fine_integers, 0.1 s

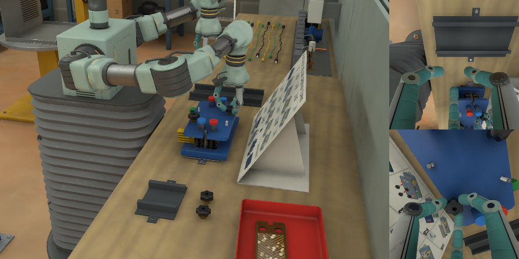R 506 -95 102, -3 5 -100, -55 84 5, 29, tips 0 -23 146, 23 4 145, -11 17 145. L 370 164 174, 0 -1 -100, 86 51 -1, 43, tips 0 29 147, 26 -15 146, -25 -15 146. Base. Camera 687 -1395 692, -20 87 -46, 97 23 1
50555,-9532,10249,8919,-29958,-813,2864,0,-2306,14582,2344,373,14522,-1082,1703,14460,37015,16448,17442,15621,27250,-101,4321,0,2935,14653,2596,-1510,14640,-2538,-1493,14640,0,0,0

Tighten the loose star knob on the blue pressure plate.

50396,-9577,10392,7295,-30347,-775,1254,0,893,12685,-2019,-590,11610,1479,-1504,11668,36915,16426,17485,15622,27247,-84,4363,0,3008,14650,2590,-1539,14633,-2568,-1524,14635,-1,5,3
